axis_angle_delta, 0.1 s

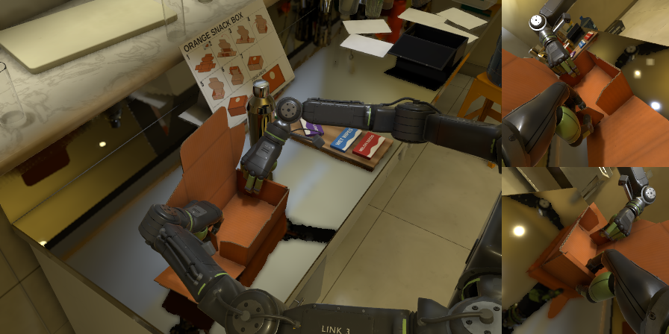R 612 -97 43, 21 8 -97, -7 100 6, 6, tips 16 32 125, 22 53 123, 6 53 123, -10 43 54, -22 42 51. L 607 99 46, 8 -18 -98, 2 98 -18, 0, tips 18 -34 108, 20 -48 107, 6 -46 60, -10 -43 56, -22 -42 51. Base. Camera 115 620 911, 43 -60 -67, -82 -58 -1

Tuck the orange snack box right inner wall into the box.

right position: -0.3 0.0 -2.3; rotation: 0.10 0.99 -0.07 1.8; gripper: 0.0; thumb: 0.0 1.6 -0.5; index: 0.0 0.1 0.0; middle: 0.0 0.1 0.0; ring: 0.0 0.0 0.3; little: 0.0 0.0 0.0
left position: 0.0 -0.1 -0.1; rotation: -0.82 0.23 -0.52 0.4; thumb: 0.1 -2.1 -1.6; index: 0.4 1.4 -1.2; middle: 0.0 0.1 0.2; ring: 0.0 0.0 0.0; little: 0.1 0.1 0.1
base: 0.0 0.0 0.0
